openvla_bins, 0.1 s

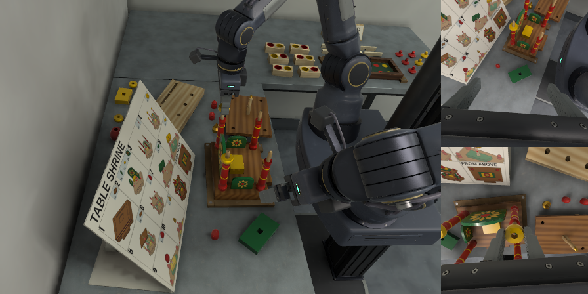R 11 -113 928, -10 69 72, -6 -72 69, 30. L 131 71 593, -28 22 93, 92 -21 32, 110. Base. Camera 1587, 10 -69 -72

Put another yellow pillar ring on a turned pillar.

128 130 131 128 128 128 0 128 128 128 128 128 128 255 128 128 128
